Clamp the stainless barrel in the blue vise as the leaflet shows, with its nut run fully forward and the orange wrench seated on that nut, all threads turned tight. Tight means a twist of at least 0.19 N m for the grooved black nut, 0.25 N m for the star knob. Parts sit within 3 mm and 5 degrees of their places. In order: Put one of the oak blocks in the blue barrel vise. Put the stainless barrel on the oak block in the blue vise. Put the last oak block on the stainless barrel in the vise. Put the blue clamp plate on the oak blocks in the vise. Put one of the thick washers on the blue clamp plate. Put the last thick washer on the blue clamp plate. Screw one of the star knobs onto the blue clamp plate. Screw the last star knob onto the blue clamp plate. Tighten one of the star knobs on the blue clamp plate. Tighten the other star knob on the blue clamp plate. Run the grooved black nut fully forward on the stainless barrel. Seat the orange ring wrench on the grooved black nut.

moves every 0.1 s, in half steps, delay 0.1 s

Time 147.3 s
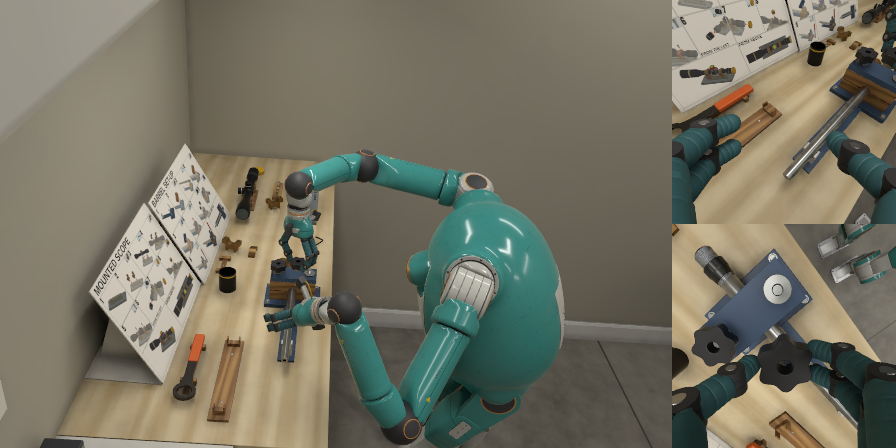C530 R494755641503600500577498436038t500472645i512527646m488527646e540707699 L488746571447557563577500564072t500545645i512456647m488456646e554776517

hold
hold
hold
hold
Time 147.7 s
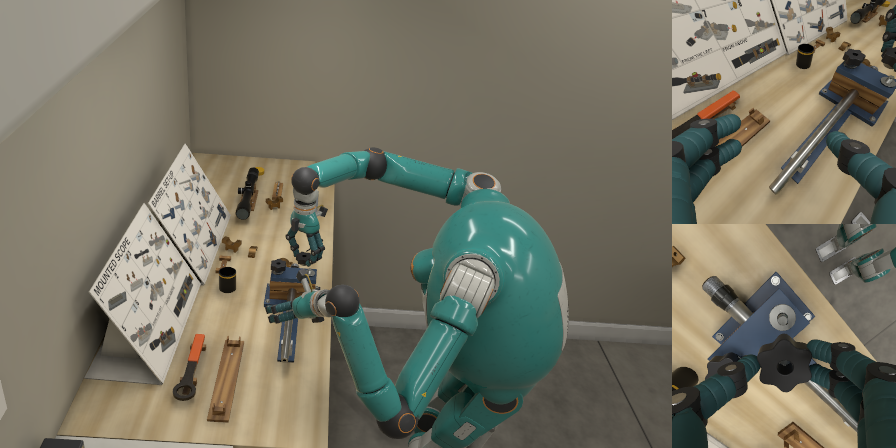C530 R495755644503600500576498435038t500472645i512527646m488527646e542707700 L488746574449557564578500563072t500545645i512456647m488456646e553776518

hold
R501516498
R498530494
R499526496
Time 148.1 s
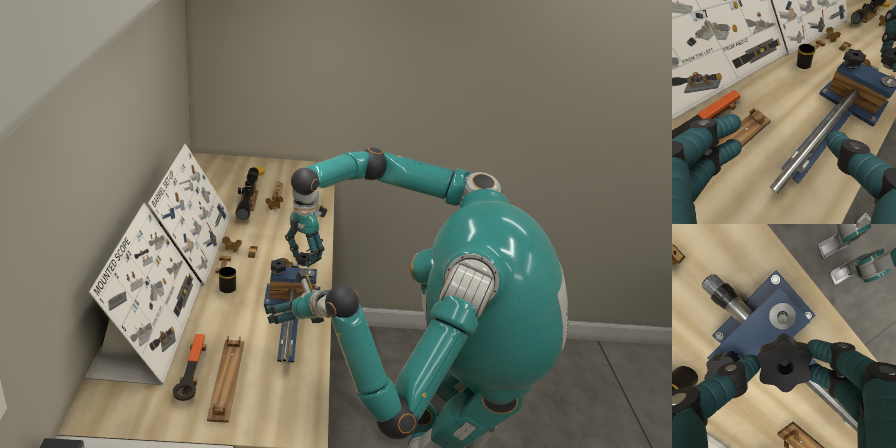C530 R495757643503600500576498435038t500472645i512527646m488527646e541709699 L488746574449557564578500563072t500545645i512456647m488456646e553776518

R500512500
hold
R500502500
hold
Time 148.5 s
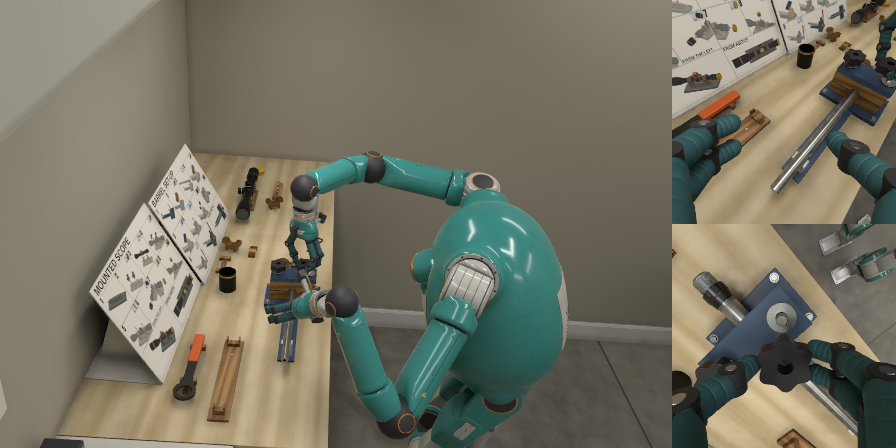C530 R495760643503600501576498435038t500472645i512527646m488527646e541710700 L488746574449557564578500563072t500545645i512456647m488456646e553776518

hold
hold
R515500517
R528504532502498501500
R523506531
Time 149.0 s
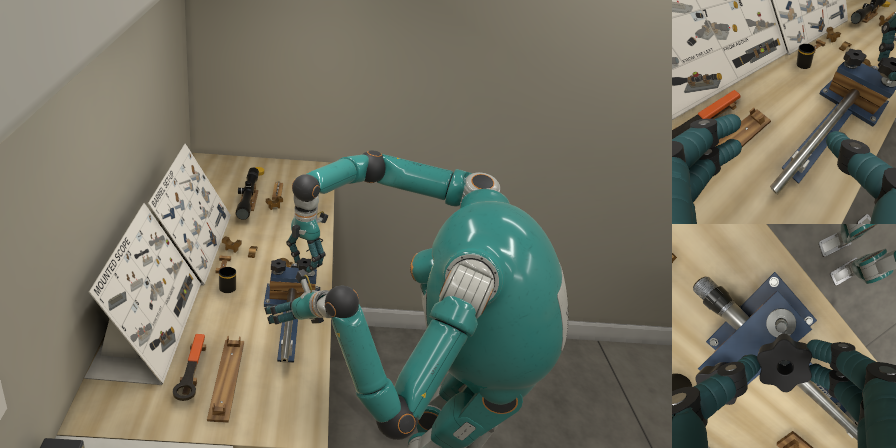C530 R497760645503600501576498435038t500472645i512527646m488527646e542710701 L488746574449557564578500563072t500545645i512456647m488456646e553776518

R513508517
R506512507
R502514501
R500512500
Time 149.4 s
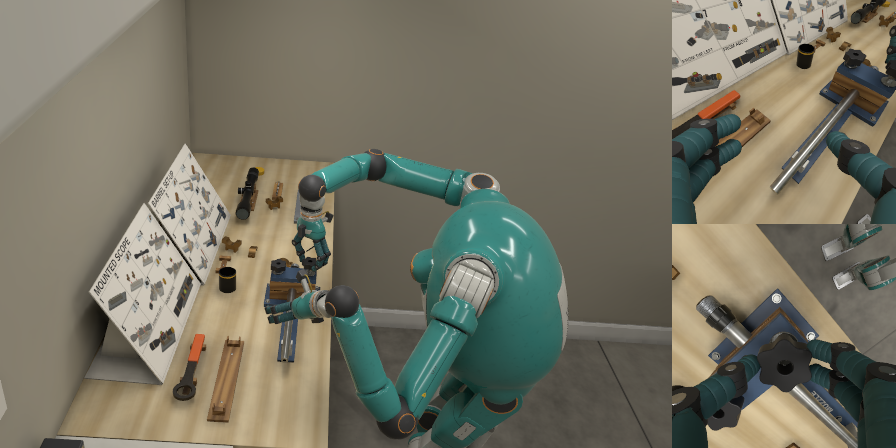C530 R500763649503600502576499436038t500472645i512527646m488527646e543712707 L488746574449557564578500563072t500545645i512456647m488456646e553776518

R500512500500508500500
R501508502500544500500
R500502500500582500500e501496504
R500502500502602499500
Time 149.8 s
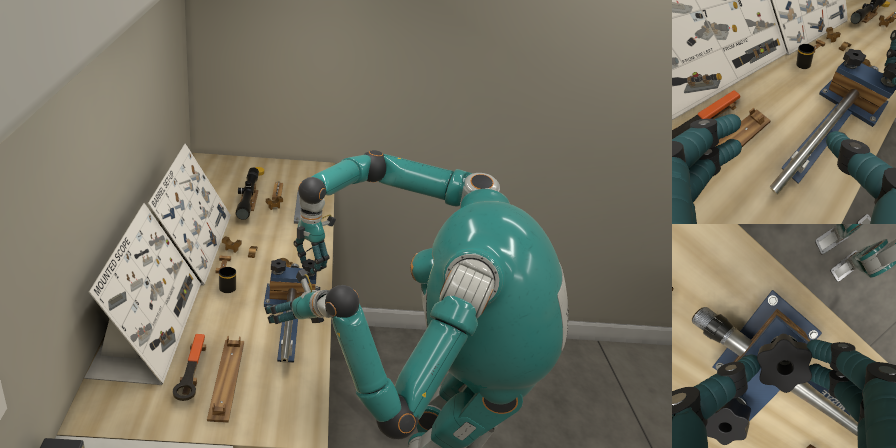C530 R500764649503600501561499421038t500472645i512527646m488527646e543713708 L488746574449557564578500563072t500545645i512456647m488456646e553776518

R501502502502606499500
R501502502500606500500
R501502502499606498500e504494507
R501502502499608498500
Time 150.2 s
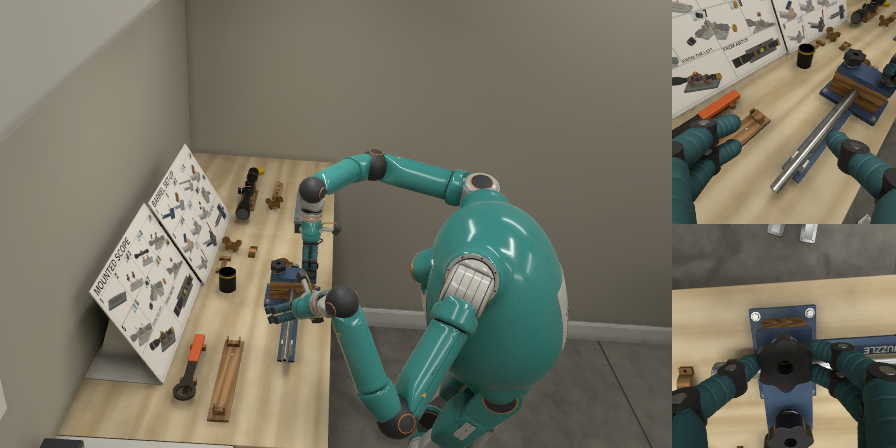C530 R500764649503600498478499403038t500472645i512527646m488527646e544712709 L488746574449557564578500563072t500545645i512456647m488456646e553776518

R501502502502600499500
R501502502502562499500
hold
hold
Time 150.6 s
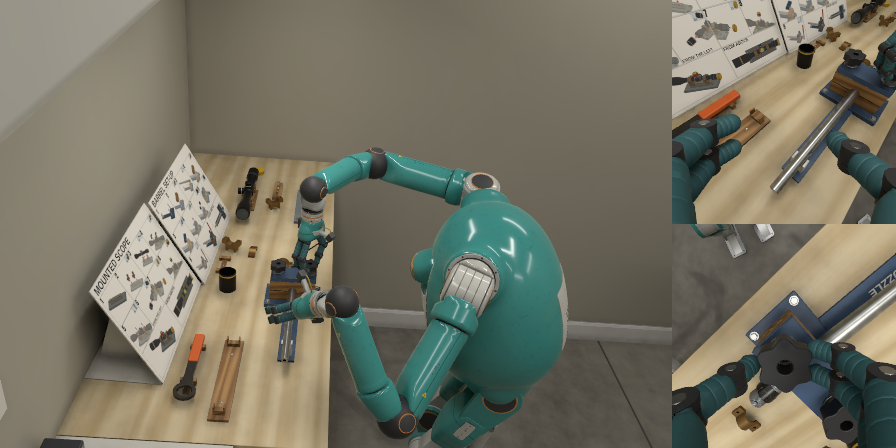C530 R500764649502600498435499424038t500472645i512527646m488527646e544711710 L488746574449557564578500563072t500545645i512456647m488456646e553776518

hold
R510500476500478500500t500512497i500490498m500490498
R517498449500458500500t500499500i500499500m500499500
R515498427498446501500t500499500i500502500m500502500
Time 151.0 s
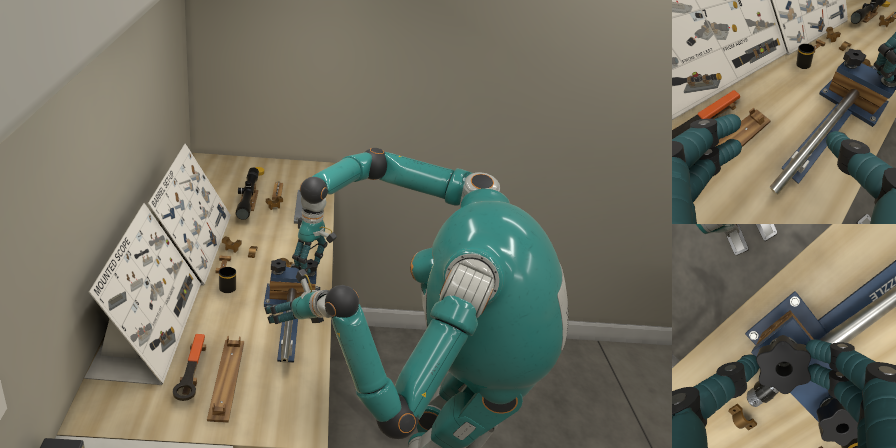C530 R502764646502600499447500415038t500468646i512522645m488525646e543711707 L488746575449557564578500563072t500545645i512456647m488456646e553776518

R501496425499446502500t500500499i500508501m500505500
R484498442499446502500t500504499i500508500m500507500e487492448
R469498463499444502500t500501499i500510500m500510500
R466498489501444504500t500494500i500510500m500510500
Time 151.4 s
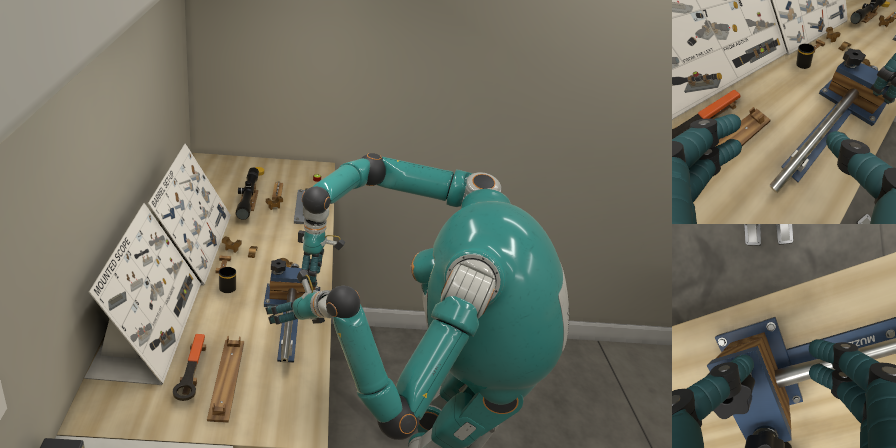C530 R502764634502600499479500402045t500468645i512530646m488530646e541711698 L489746574448557564578500563072t500545645i512456647m488456646e554776518

R471500508501444502500t500489501
R481500528499446502500t500487501
R492502544501446502500t500485501
R508504556501446502500t500482501
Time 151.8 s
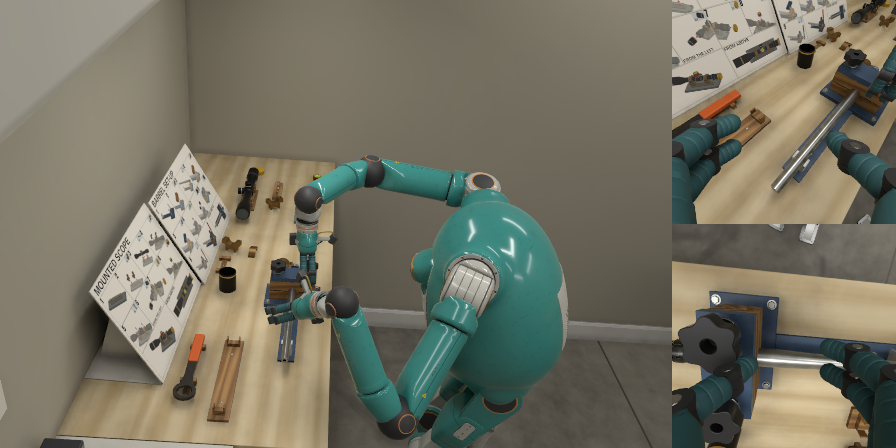C530 R497764635501600499519499402051t500470644i512538646m488538646e540711695 L488746573449557564578500563072t500545645i512456647m488456646e553776518

R528504563502448499500t500478501
R549502555500448500500t500483500e518500565
R556498536501448502500e519496559
R554498516501448502500t500505500e514498544
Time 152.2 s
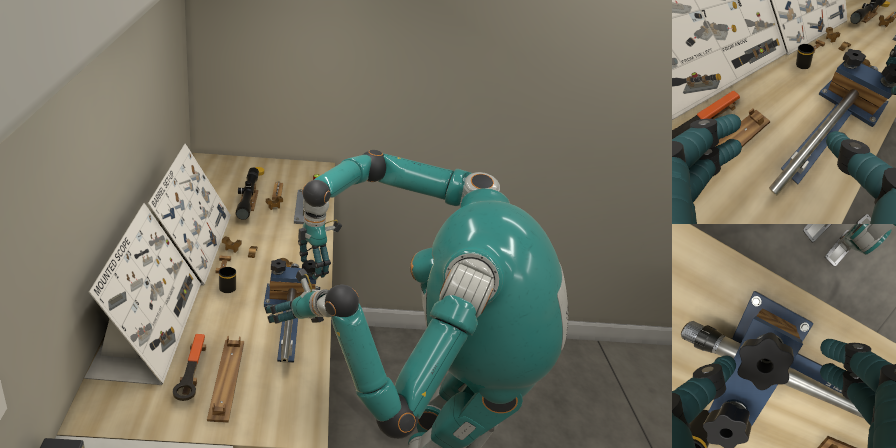C530 R505764647499600501559501419073t500448645i512538646m488539646e544711710 L488746574449557564578500563072t500545645i512456647m488456646e553776518

R552502502500452500500t500510500e510502526
R539500485500470500500t500511500
R528500465t500511500
R509500450t500513500
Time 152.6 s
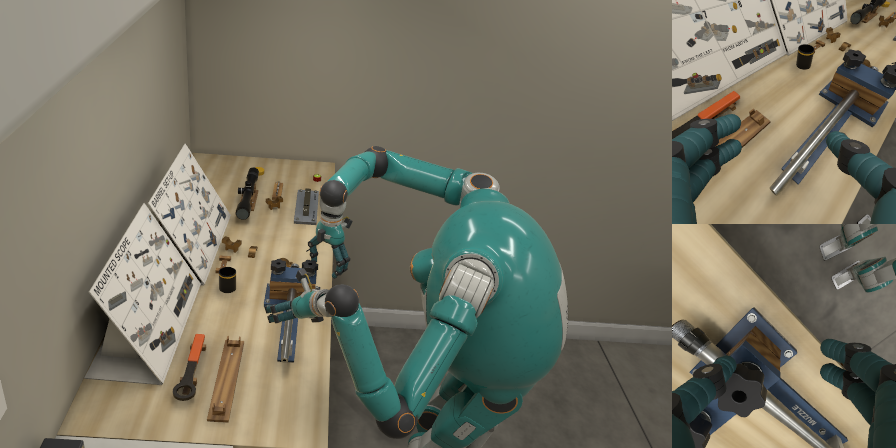C530 R513765647499600502575502434070t500451645i512538646m488539646e546712713 L488746575449557564578500563072t500545645i512456647m488456646e553776518

R488500443t500513500
R464500448t500507500
R456502469t500499501
R455502494t500495501
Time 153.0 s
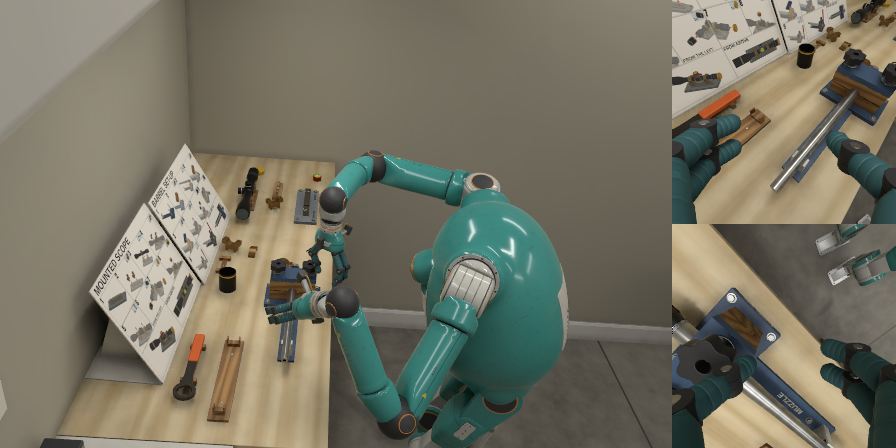C530 R510764636499600501576501435052t500469644i512538646m488539646e542712703 L488746574449557564578500563072t500545645i512456647m488456646e553776518

R455500511t500492501
R460502528t500489501
R469502544t500485502
R487502556t500483502
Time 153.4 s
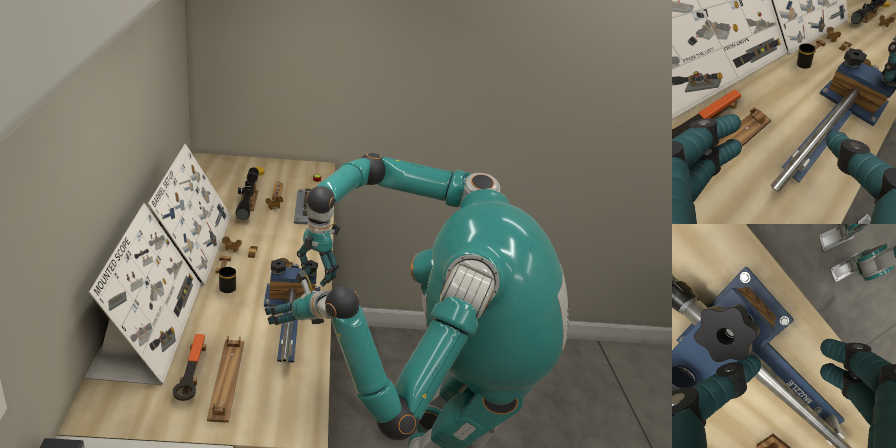C530 R502764638499600500578501437050t500471644i512538646m488539646e542712702 L488746573449557564578500563072t500545645i512456647m488456646e553776518

R507502562t500482501
R531502551t500491500
R539500528t500498500
R539500506t500503500e509494524
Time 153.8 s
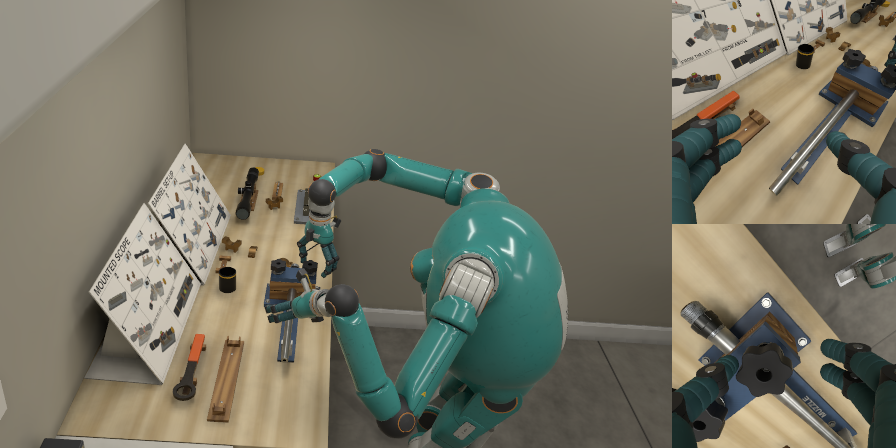C530 R507764648499600501576501436070t500452646i512538646m488539646e545713712 L488746575449557564578500563072t500545645i512456647m488456646e553776518

R537502490t500507500e505492509
R531502477t500509499
R525500462t500511499
R509500450t500513499
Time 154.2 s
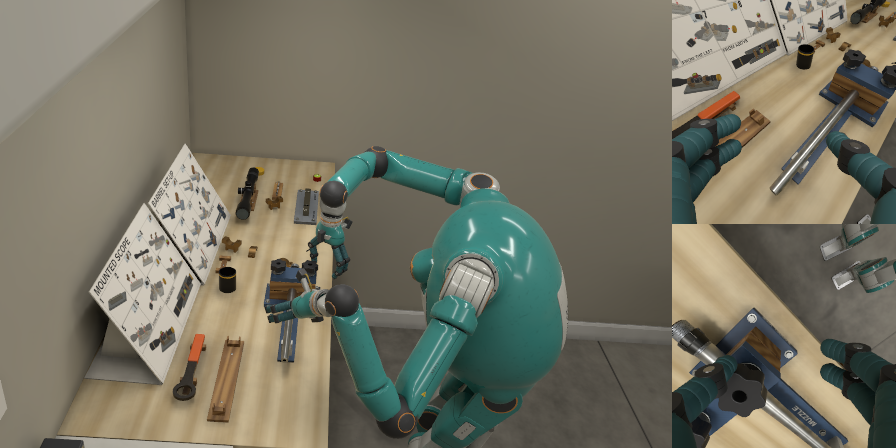C530 R514765646499600502575502434068t500453645i512538646m488539646e545712712 L488746575449557564578500563072t500545645i512456647m488456646e553776518

R488498443t500512499
R465500450t500505500
R456500471t500499501
R455502494t500495501
